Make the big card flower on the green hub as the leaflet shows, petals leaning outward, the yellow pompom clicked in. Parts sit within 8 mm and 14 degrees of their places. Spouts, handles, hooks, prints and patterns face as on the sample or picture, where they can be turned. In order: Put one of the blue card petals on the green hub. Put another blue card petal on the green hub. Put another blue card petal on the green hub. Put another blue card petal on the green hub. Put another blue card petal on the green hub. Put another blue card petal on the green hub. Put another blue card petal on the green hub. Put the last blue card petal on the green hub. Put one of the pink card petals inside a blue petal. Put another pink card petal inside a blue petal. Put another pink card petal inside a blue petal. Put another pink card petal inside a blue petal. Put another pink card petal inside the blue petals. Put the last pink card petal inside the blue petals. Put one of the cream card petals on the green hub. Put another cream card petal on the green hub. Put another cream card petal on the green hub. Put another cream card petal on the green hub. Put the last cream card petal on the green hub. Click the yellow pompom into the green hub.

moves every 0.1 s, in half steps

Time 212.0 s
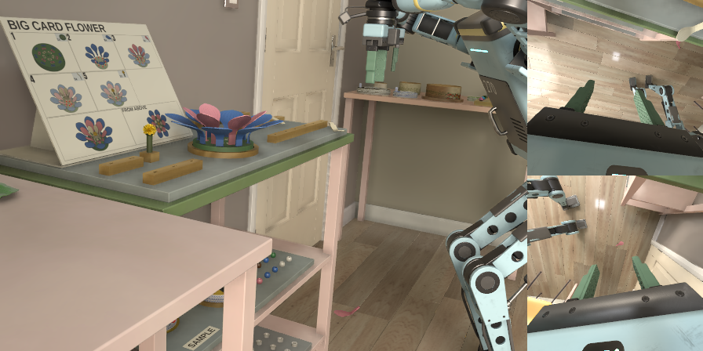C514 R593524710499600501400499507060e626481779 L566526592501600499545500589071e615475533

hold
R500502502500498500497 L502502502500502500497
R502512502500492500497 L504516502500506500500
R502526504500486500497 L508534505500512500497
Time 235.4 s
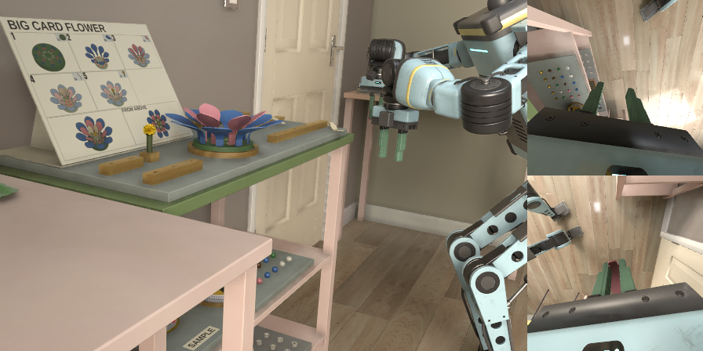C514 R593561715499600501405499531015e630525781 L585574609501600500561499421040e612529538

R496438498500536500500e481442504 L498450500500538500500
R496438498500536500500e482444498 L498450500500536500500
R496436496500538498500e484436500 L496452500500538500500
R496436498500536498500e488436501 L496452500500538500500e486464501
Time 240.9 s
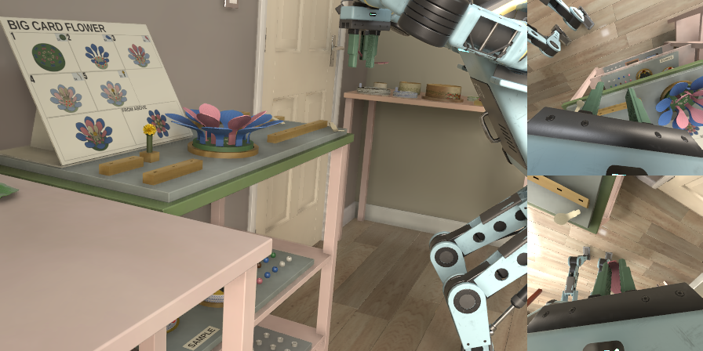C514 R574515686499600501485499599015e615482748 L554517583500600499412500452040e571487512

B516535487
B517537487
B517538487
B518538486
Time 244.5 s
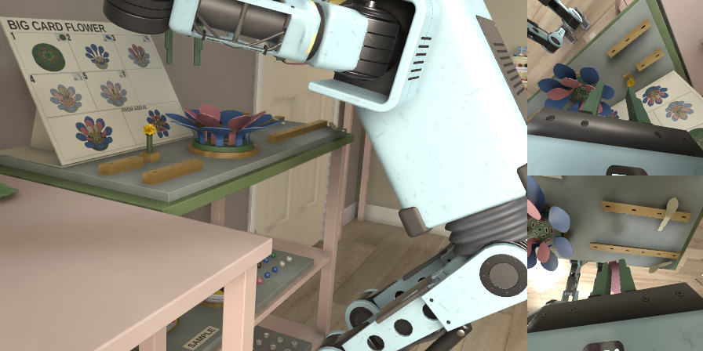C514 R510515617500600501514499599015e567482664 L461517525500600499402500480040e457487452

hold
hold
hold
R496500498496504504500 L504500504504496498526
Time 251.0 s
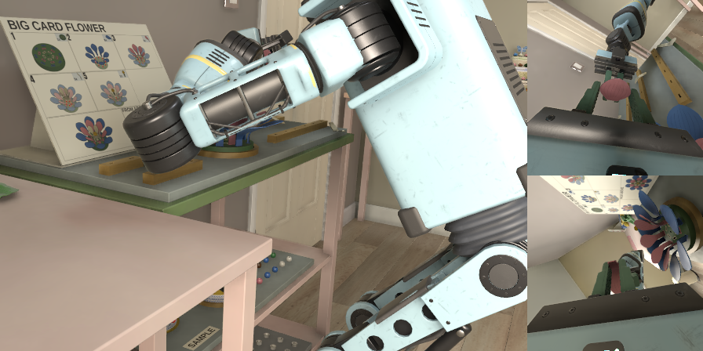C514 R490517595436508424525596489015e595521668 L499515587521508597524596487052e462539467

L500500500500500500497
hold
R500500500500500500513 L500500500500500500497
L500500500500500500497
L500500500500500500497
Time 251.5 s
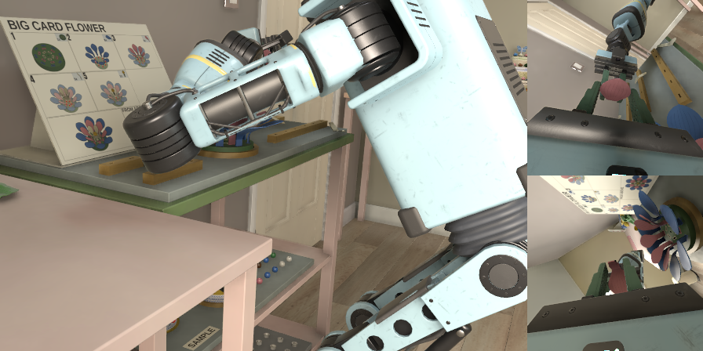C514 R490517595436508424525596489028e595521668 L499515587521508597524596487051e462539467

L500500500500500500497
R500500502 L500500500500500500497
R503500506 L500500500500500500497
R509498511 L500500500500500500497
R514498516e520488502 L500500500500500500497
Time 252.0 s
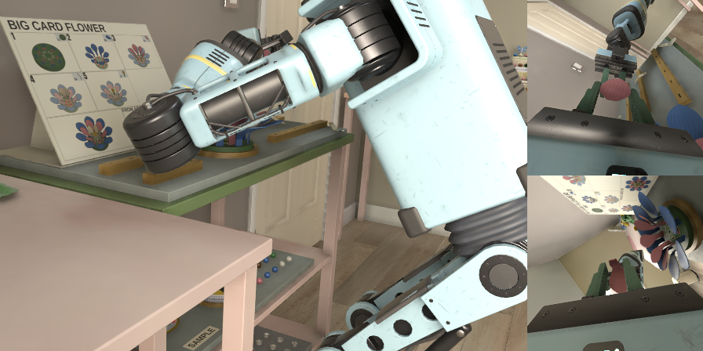C514 R491517596436508424525596489028e597521668 L499515587521508597524596487051e462539467

R518498518e524490500 L500500500500500500497
R518498520e526496499 L500500500500500500497
R518498520 L500500500500500500497
R514498518 L500500500500500500497
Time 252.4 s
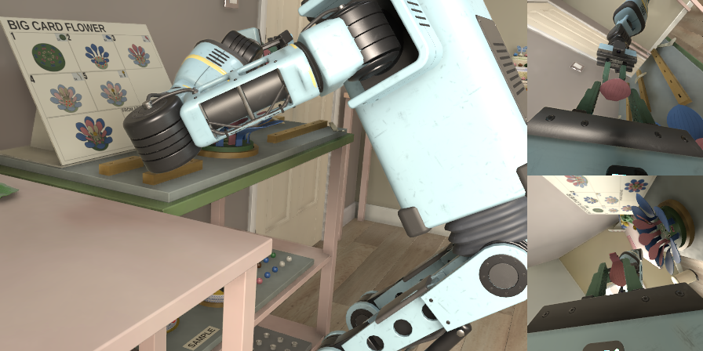C514 R495516601436508424525596489028e602520668 L499515587521508597524596487051e462539467

R509498511 L500500500500500500497
R503500506 L500500500500500500497
L500500500500500500497
L500500500500500500497
R500500500 L500500500500500500497
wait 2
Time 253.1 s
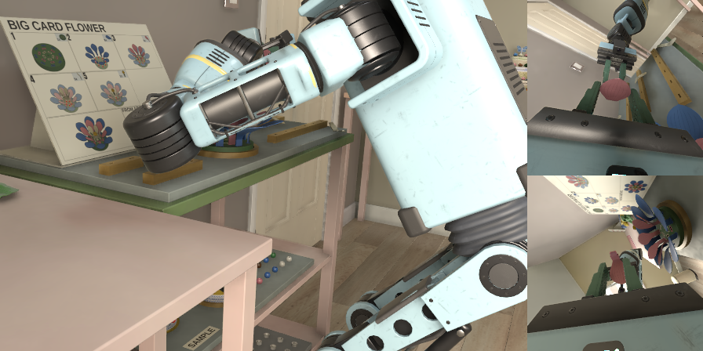C514 R496516602436508424525596489028e604519668 L499515587521508597524596487051e462539467

R507498509 L498504500494500497500
R516498520e522502496 L496506498487500493500
R522498524504500496500e526498497 L496510498481498490497
R522500524509500493500 L494512497477498488497
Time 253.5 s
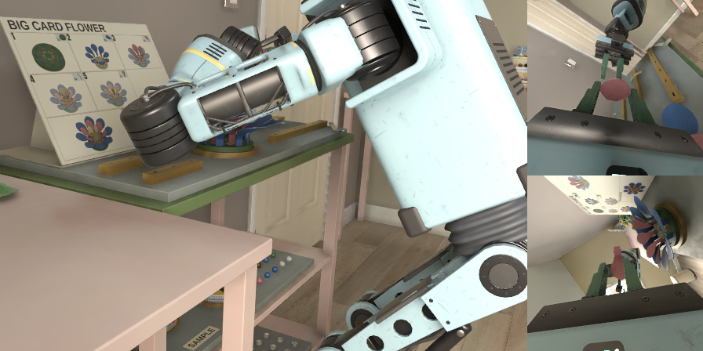C514 R498516605436508424525596489028e608519668 L499516587521514597527594481051e460536467

R516500518515500487500 L492514497473498485500
R511500513522500482500 L488514495470496483500e483458506
R509500509524500478500 L489516493468494483500
R511498509527500477500 L489516493466492482500
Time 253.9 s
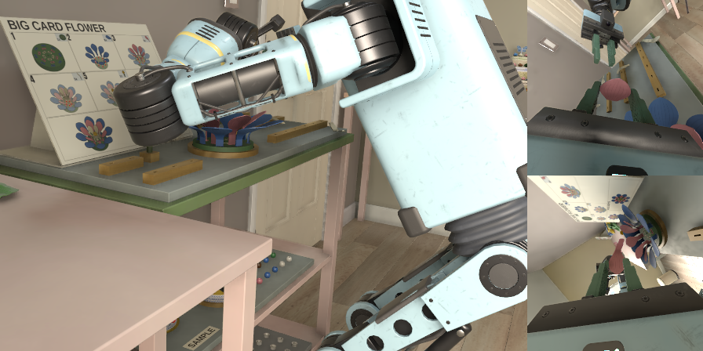C514 R502516609438528427538592504028e610512669 L496519586521534592540583460051e457528469

R509498507529500477500 L490516495468492483500
R509496507529500475512 L488514495467490485500
R507496507529500475500 L489514493467490485500
R508494505529500477500 L491514493467488485500
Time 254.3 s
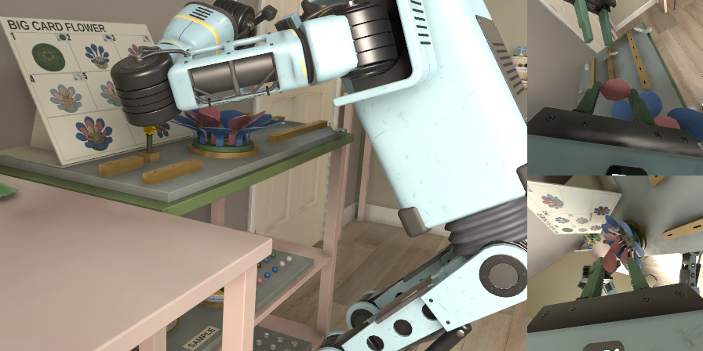C514 R504515610445551434552583521040e604508670 L494522585520551583551567446051e455522473

R508494505529500477500 L489516493467486485500
R510494505529500477500 L491514493467486487500
R510492505529500475500 L491514491467486489500
R508492505529500475500 L489514491467484489500
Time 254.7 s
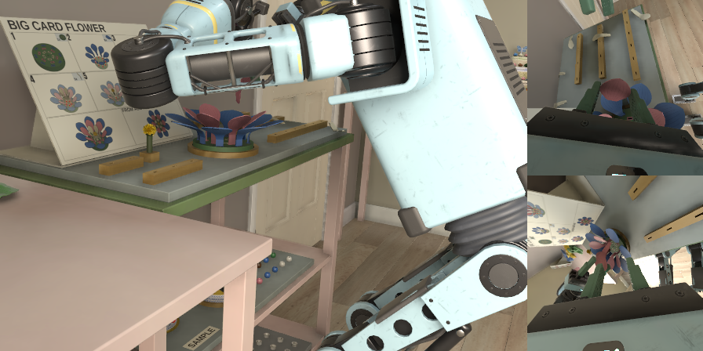C514 R506513612457576450567563538040e592504671 L492526583518571568565544437051e453515479

R508492503529500477500 L489514491467484489500
R510490503529500477500e441462492 L491516491469482491500
R510488505529500477500e443460490 L491516493469482491500e499468528
R510488505529500477500e445462488 L491514493469482493500
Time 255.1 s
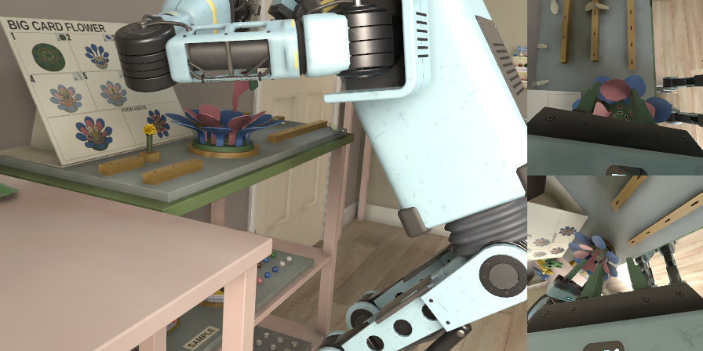C514 R508511613472591469577540549040e579496669 L489530581516584551576523439051e453509485

R508488505527500477500 L491514491468482495500
R508488505526500479500 L493516491470482495500
R508488503524498480500e465456484 L495514493474482495500
R508490503520500484500e477456486 L497516494476484498500
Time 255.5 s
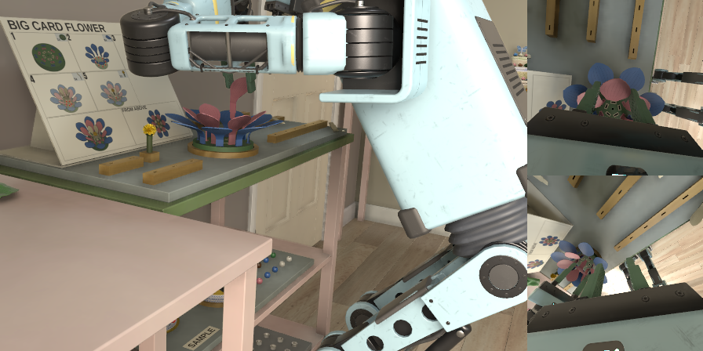C514 R510508614488598487582517555040e569488666 L488533579514593534584507446051e453505492

R508490503518500486500e485454486 L497514494480486498500
R506494505515500487500e489458487 L498514496484488498500
R504494502513500489500 L498522498490492499500
R504496502509500491500e493478491 L500530500
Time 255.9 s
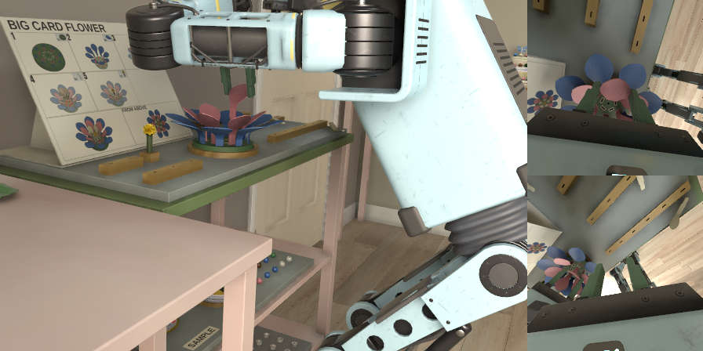C514 R511507614498600499583502556040e566480663 L487537578512597523589500454051e454503495

L500528500
R502498500502500498500 L500522498500500500500
L500512500
L500506500
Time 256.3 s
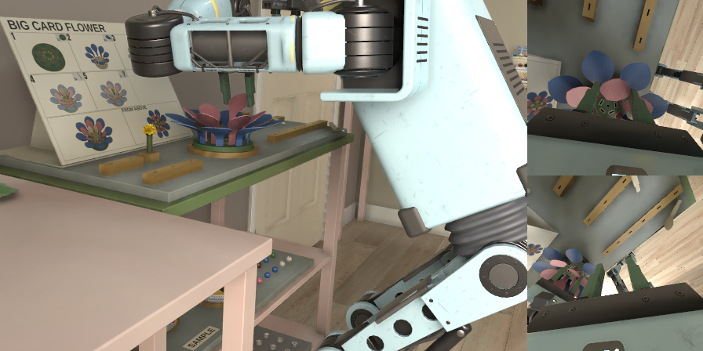C514 R511506615500600502583499556040e565477662 L487541578512597523589499454051e454506495

hold
L500500500
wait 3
L500502500
L502504502
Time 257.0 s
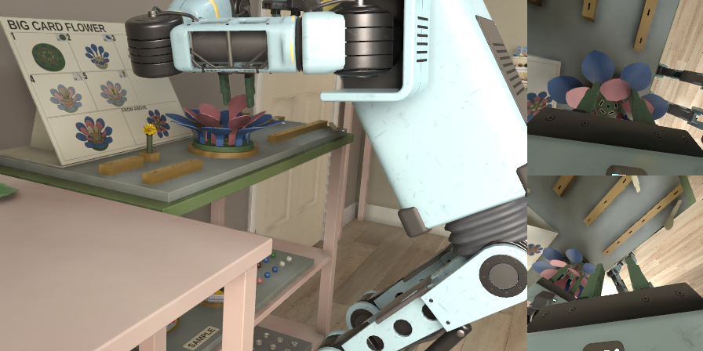C514 R511506615500600501583499556040e565477662 L487542578512597523589499454051e454506495

L502506500
L500508500
L498508500
L500508500
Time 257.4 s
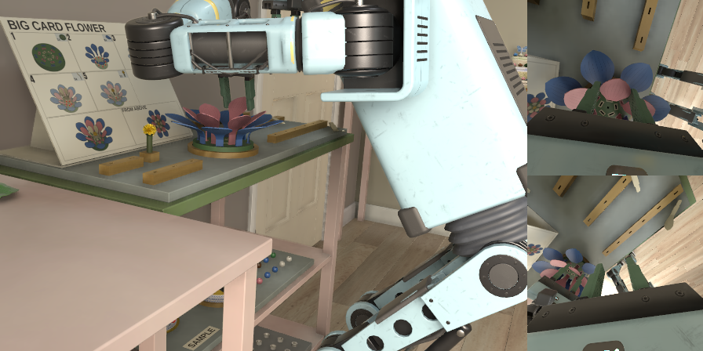C514 R511506615500600501583499556040e565477662 L487543578512597523589499454051e454507495

L500510500
L500510500498500502500
L502512502
L502512502498500502500
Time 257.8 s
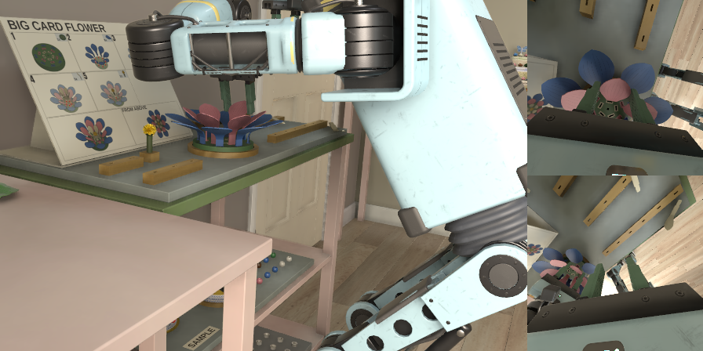C514 R511506615500600501583499556040e565477662 L488546578512597522589500454051e454508495

L500514502
L498512500
L498510500
L500506500
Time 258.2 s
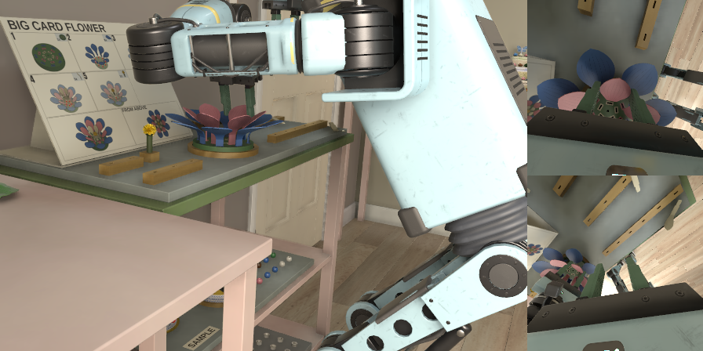C514 R511506615500600501583499556040e565477662 L487548578511597521589500454051e455509496

L500504500
L500502500498500500497
L500500500498500500497
L500498500
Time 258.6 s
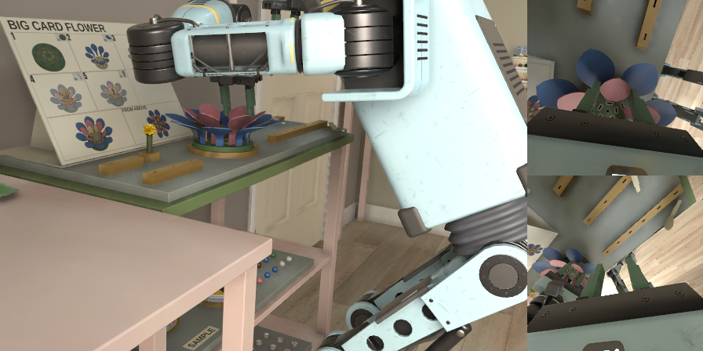C514 R511506615500600501583499556040e565477662 L487548578512597521589499454051e455509496

hold
hold
hold
hold
R485510509502498502497e502492498 L500498500500500500510
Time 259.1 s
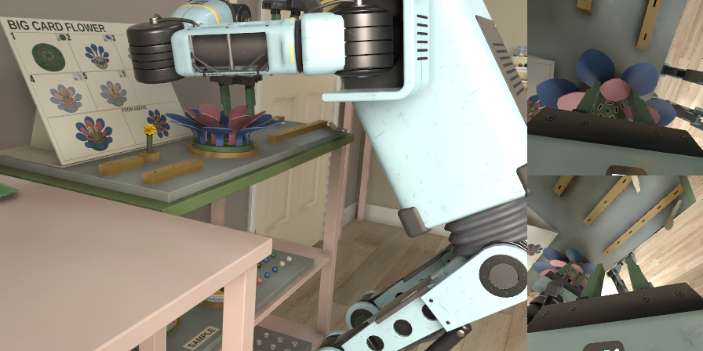C514 R511506615500600502583499556039e565477662 L487548578512597520589499454053e455509496

R470520519506496505497e500488496 L500496500500500500509
R457526528508494505497e492496495 L498488498
R446532533510494505500 L498476496
R436538538510494505497 L495458493
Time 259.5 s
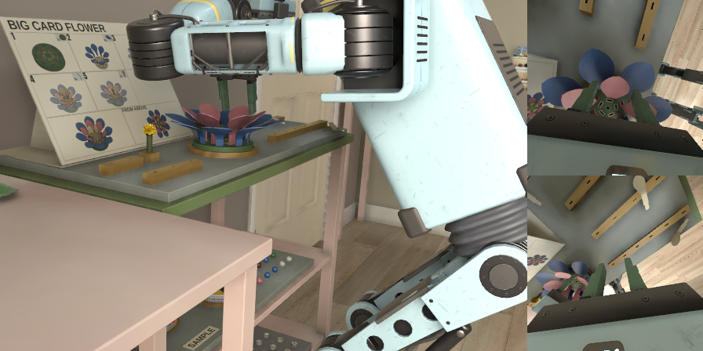C514 R501513621497600508580498559031e564477661 L487544578511597520589499454060e454508496

R429542543512494505500 L491446485498500502500
R425546547512492505497 L482444460494500503500
R421548546511492507500e467518489 L474448437492500503500
R421548546513492507496e467516487 L464460418492500503500
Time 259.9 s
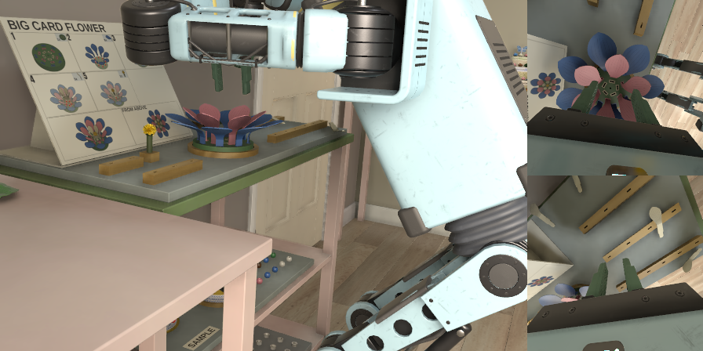C514 R484523631492598516577496563024e556482659 L482532568509598516589499454060e453501491

R423548548513492507500e465516484 L459470405491500505500
R423550546512494505500 L456478399491500505500
R423548546512494505500 L456484401492500503500
R425550545514492505500 L456490399490500503500e508476404
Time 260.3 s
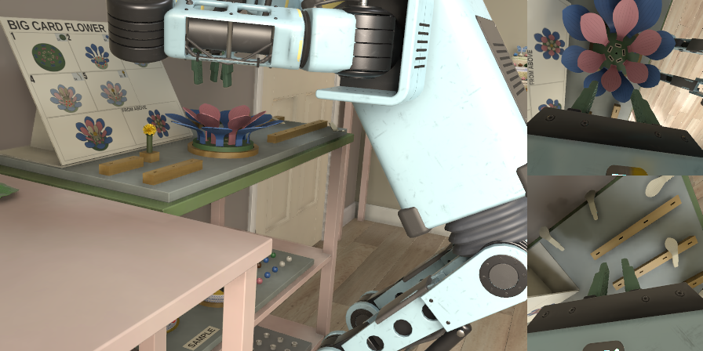C514 R468533642488596524574492567024e548486655 L473528546506599510589499454060e452498472

R429550541511492507500 L456492399491500505500e516466399
R436546538509494507500e462530476 L458492403491500505500
R442544534510496505500e466538476 L461496408492500503500
R451544529508496503500e470532477 L464500418494500501500
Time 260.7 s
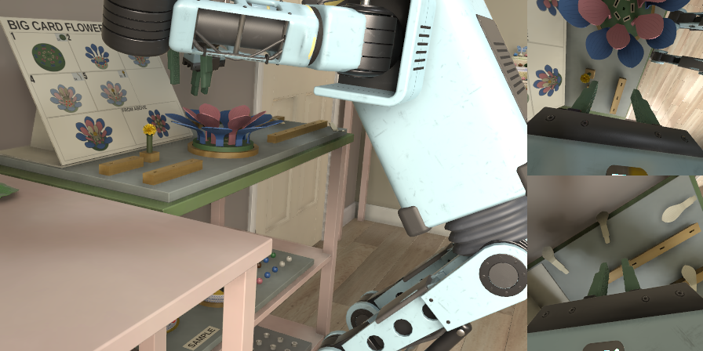C514 R456542649485594530572490569024e539493650 L465527527503600505589500454060e456495451

R457534524508496503500e476518477 L467496426494500503500
R466530519508496505500 L472496435494500503500
R474530515506496503500 L476498443494500501500
R480524514506498503500 L481496454496500502500
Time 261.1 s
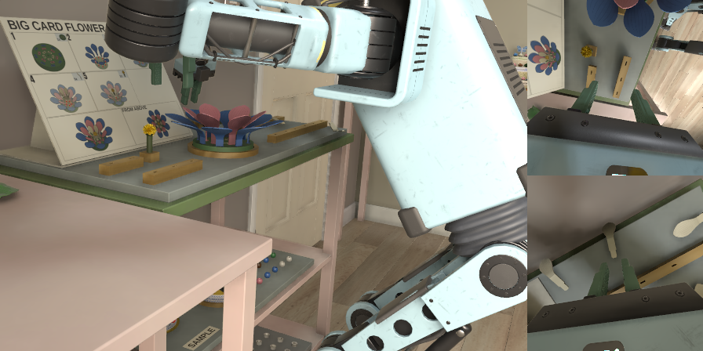C514 R447550654482592534570487571024e534497645 L458526512501600501589499454060e460496439

R485518509504498502500 L483496466496500502500
R492512503 L492498481
R498504502
L500500500
